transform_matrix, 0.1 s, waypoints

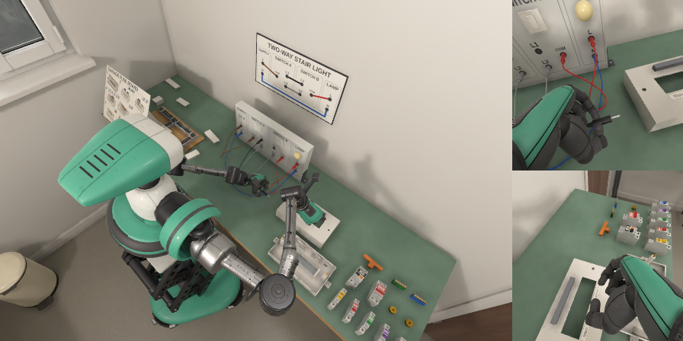R 452 -398 173, 46 24 -86, 0 -96 -26, 14, tips 17 27 106, 17 67 108, 6 44 74, -10 40 66, -22 39 60. L 426 -159 66, 2 -44 -90, -99 -14 5, 1, tips 18 -34 106, 19 -56 108, 7 -45 63, -10 -43 56, -22 -42 51. Base. Camera -100 -571 1146, 45 39 -80, 68 -73 2
right matrix: 0.887 0.004 0.462 0.452 -0.118 -0.965 0.235 -0.398 0.447 -0.263 -0.855 0.173; gripper: 0.014; thumb: 0.017 0.027 0.106; index: 0.017 0.067 0.108; middle: 0.006 0.044 0.074; ring: -0.010 0.040 0.066; little: -0.022 0.039 0.060
left matrix: 0.145 -0.989 0.015 0.426 -0.888 -0.137 -0.439 -0.159 0.436 0.050 -0.899 0.066; gripper: 0.001; thumb: 0.018 -0.034 0.106; index: 0.019 -0.056 0.108; middle: 0.007 -0.045 0.063; ring: -0.010 -0.043 0.056; little: -0.022 -0.042 0.051
base: 0.000 0.000 0.000

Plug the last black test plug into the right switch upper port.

right matrix: 0.887 0.004 0.462 0.452 -0.118 -0.965 0.235 -0.398 0.447 -0.263 -0.855 0.172; gripper: 0.013; index: 0.017 0.068 0.108; ring: -0.010 0.041 0.065; little: -0.021 0.039 0.059
left matrix: 0.667 -0.737 0.108 0.447 -0.630 -0.636 -0.446 -0.119 0.397 0.229 -0.889 0.129; gripper: 0.000; thumb: 0.019 -0.044 0.102; index: 0.021 -0.046 0.103; middle: 0.007 -0.044 0.063; little: -0.022 -0.041 0.051
